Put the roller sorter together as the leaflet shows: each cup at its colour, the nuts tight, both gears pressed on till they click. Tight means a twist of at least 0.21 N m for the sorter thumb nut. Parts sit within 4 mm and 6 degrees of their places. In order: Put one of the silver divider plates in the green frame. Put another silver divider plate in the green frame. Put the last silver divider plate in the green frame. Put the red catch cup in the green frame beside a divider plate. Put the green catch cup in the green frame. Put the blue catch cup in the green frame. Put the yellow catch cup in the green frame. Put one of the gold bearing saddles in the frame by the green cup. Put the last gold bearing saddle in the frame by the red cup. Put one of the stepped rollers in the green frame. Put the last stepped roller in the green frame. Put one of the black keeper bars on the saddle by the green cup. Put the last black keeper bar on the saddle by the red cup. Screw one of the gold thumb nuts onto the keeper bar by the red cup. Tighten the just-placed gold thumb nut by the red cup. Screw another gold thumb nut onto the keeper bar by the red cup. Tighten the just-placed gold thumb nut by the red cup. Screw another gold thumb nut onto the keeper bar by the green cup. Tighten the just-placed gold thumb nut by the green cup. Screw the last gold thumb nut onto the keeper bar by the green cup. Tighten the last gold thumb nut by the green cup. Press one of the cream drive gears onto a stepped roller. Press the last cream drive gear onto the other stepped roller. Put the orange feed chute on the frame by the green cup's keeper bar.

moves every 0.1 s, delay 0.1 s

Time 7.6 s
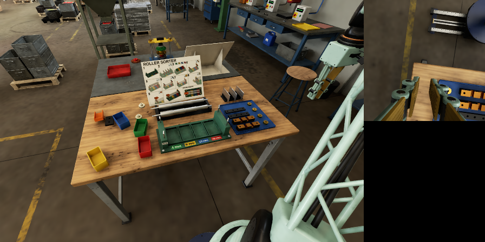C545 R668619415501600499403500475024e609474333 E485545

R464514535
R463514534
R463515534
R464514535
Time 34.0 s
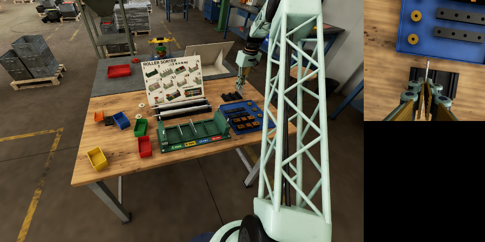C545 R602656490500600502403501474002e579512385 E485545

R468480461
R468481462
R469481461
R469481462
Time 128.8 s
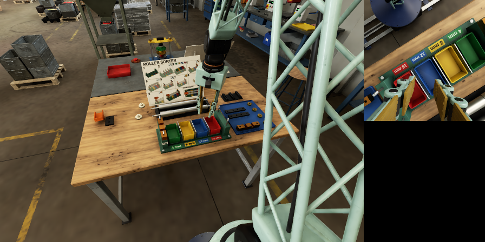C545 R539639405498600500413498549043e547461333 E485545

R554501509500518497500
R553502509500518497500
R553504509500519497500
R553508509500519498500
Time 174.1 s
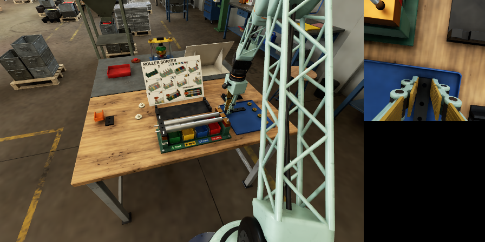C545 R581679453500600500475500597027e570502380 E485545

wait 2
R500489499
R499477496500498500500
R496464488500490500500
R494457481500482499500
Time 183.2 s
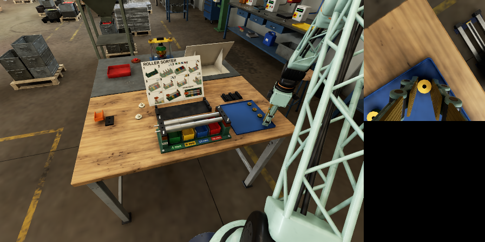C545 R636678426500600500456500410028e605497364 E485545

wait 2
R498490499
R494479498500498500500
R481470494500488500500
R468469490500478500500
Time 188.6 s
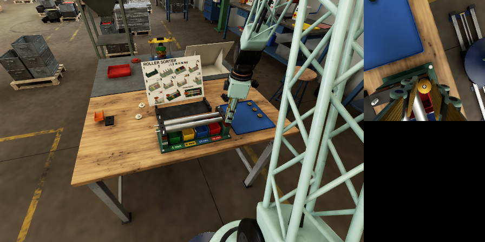C545 R565648403500600500465500406028e559464339 E485545

R500500500500539500500
R500500500500538499500
R500500500500538500500
R500500500500539501500
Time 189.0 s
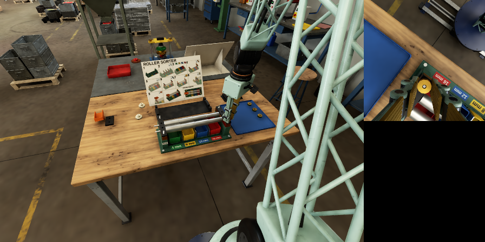C545 R565648403500600500418500443028e559464339 E485545

R500500500500539500500
R500500500500539500500
R500500500500538500500
R500500500500539500500
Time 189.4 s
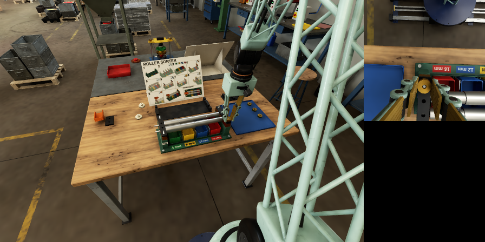C545 R565648403500600500400500492028e559464339 E485545

R500500501500539500500
R500500500500539500500
R500500500500538500500
R500500500501538500500
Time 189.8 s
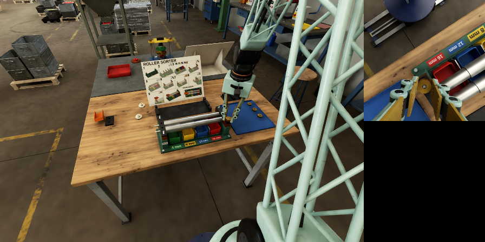C545 R565648403500600500413500550028e559465339 E485545

R500500500500539500500
R500500500500539500500
R500500500500539501500
R500500500500539500500
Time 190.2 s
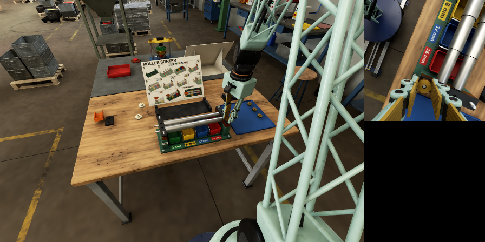C545 R565648403500600500464500593028e559464339 E485545

R500500500500538500500
R500500500500539500500
R500500500500539500500
R500500500500538500500
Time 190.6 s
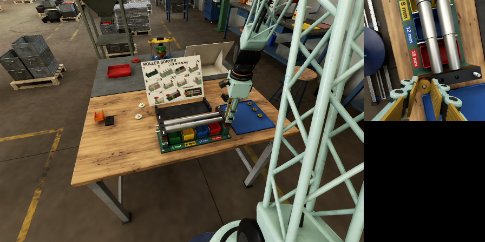C545 R565648403500600500523500597028e559465339 E485545

R500500500500538500500
R500500500500539500500
R500500500500539500500
R500500500500539500500
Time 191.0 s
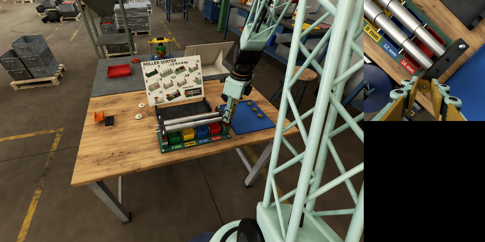C545 R565648403500600500569500573028e559465339 E485545

R500500500500539500500
R500500500500538500511
R500500500500529500500
R500500500500517500500
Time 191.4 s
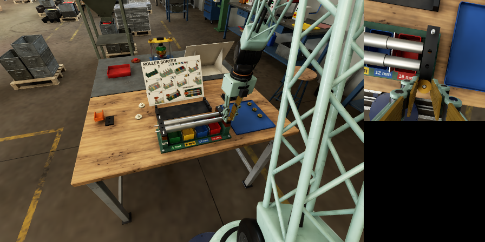C545 R565648403500600500598500519030e559465339 E485545

R500500500500499500500
R500500499500482500500
R500500500500470500500
R500500500500463500500
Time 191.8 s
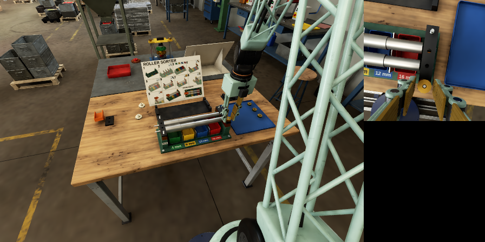C545 R565648403500600500592500539039e559465339 E485545

R500500500500460500500
R500500500500460500500
R500500500500460500500
R500500500500460500500
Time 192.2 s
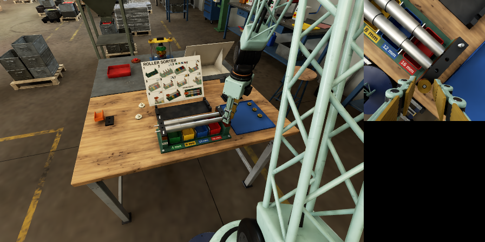C545 R565648403500600500552500585039e559465339 E485545

R500500500500461500500
R500500500500461500500
R500500500500461500500
R500500500500460500500
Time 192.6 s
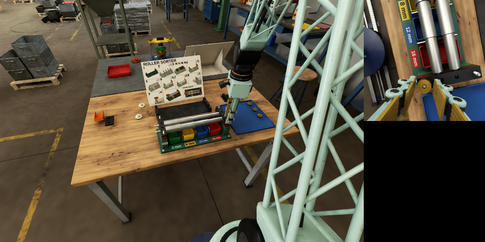C545 R565648403500600500494500600039e559465339 E485545

R500500500500460500500
R500500500500461500500
R500500500500461500500
R500500500500460500500
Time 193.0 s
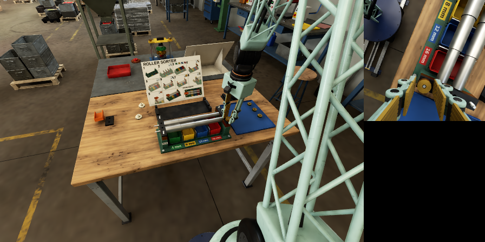C545 R565648403500600500437500578039e559465339 E485545

R500500500500461500500
R500500500500461500500
R500500500500460500500
R500500500500461500500
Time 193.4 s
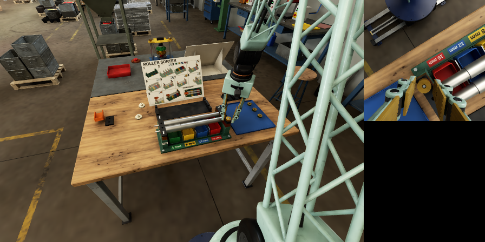C545 R565648403500600500406500534039e559464339 E485545

R500500500500461500500
R500500500500460500500
R500500500500460500500
R500500500500461500500
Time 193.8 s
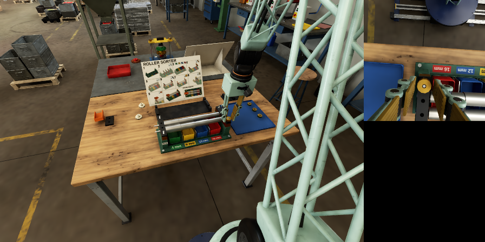C545 R565648403500600500404500473039e559464339 E485545

R500500500500460500500
R501500500500460499500
R501500500500460499500
R500500500500461500500
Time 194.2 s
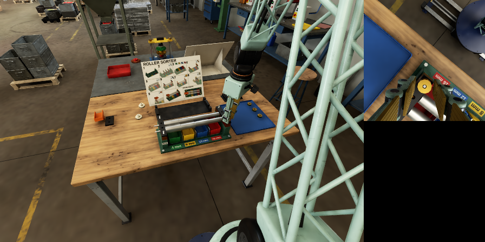C545 R565648403500600500443500418039e559464339 E485545

R500500500500461500500
R500500500500460500500
R499500500500460500500
R500500500500461500500
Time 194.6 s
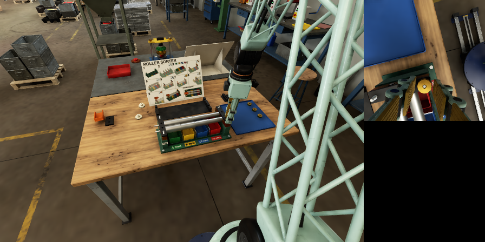C545 R565648403500600500501500400039e559465339 E485545

R500500500500461500500
R500500500500460500500
R500500500500460500500
R500500500500461500500
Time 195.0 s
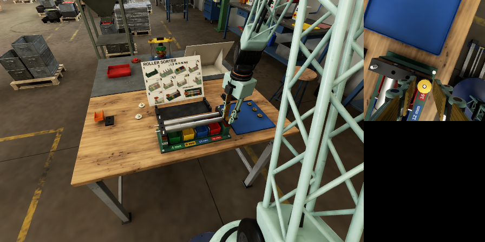C545 R565648403500600500553500415039e559465339 E485545

R500500500500461500500
R500500500500462500481
R500500500500471500500
R500500500500481500500
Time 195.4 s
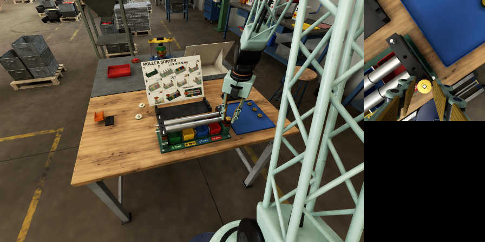C545 R565648403500600500591500458039e559465339 E485545

R500500500500491500500
hold
hold
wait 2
R500500500500510500500
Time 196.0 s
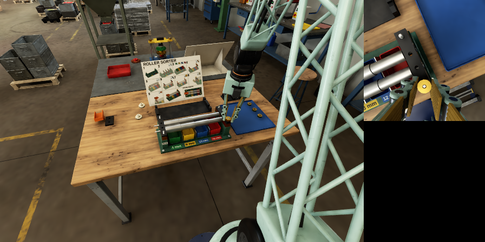C545 R565648403500600500595500469028e559465339 E485545

R500500500500521500500
R500500500500530500500
R500500500500537500500
R500500500500540500500
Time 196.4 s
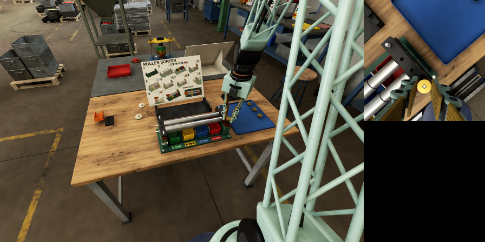C545 R565648403500600500573500432028e559465339 E485545

R500500500500540500500
R500500500500539500500
R500500500500539500500
R500500500500540500500
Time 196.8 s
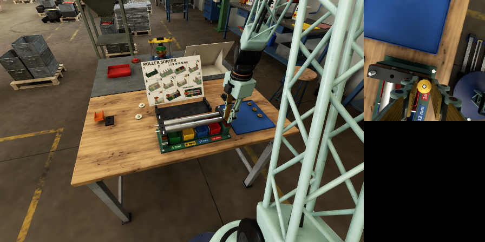C545 R565648403500600500520500402028e559465339 E485545

R500500500500540500500
R500500500500540500500
R500500500500540500500
R500500500500539500500
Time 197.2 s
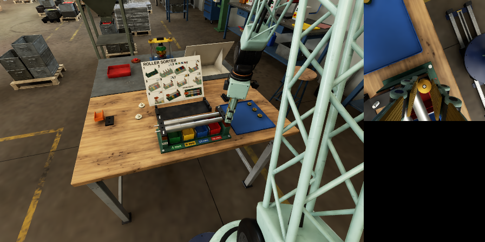C545 R565648403500600500459500409028e559465339 E485545

R500500500500539500500
R500500500500540500500
R500500500500540500500
R500500500500539500500
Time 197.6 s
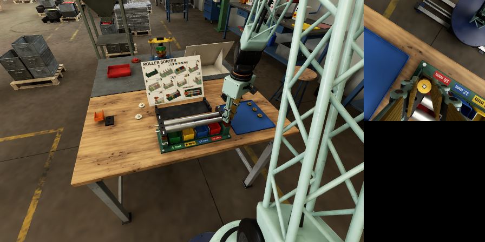C545 R565648403500600500414500449028e559465339 E485545

R500500500500539500500
R500500500500540500500
R500500500500540500500
R500500500500540500500
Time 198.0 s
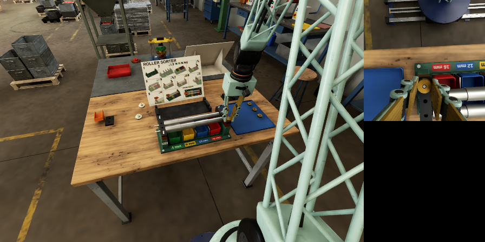C545 R565648403500600500400500508028e559465339 E485545

R500500500500540500500
R500500500500540500500
R500500500500540500500
R500500500500539500500
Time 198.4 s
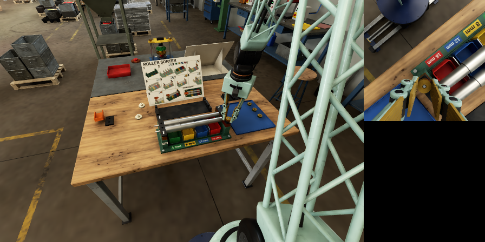C545 R565648403500600500424500565028e559465339 E485545

R500500500500539500500
R500500500500540500500
R500500500500540500500
R500500500500539500500
